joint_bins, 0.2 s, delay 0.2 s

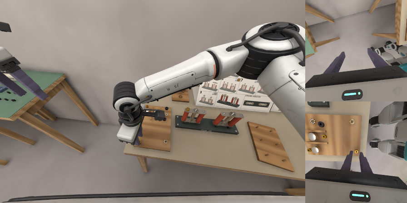R joints 101 1 -106 104 -83 72 26, 324 58 60, 1 0 -100, -96 26 -1, 27. L joints -34 114 41 91 110 -94 4, 434 453 229, 0 0 -100, -22 -98 0, 92. Torso joints 380. Base. Head -1 48. Camera 149 -1 497, 67 -1 -75, -2 -100 0

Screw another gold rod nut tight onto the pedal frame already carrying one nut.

124 127 124 128 123 125 115 54 128 128 128 128 128 128 128 183 128 128 128 128 128 128
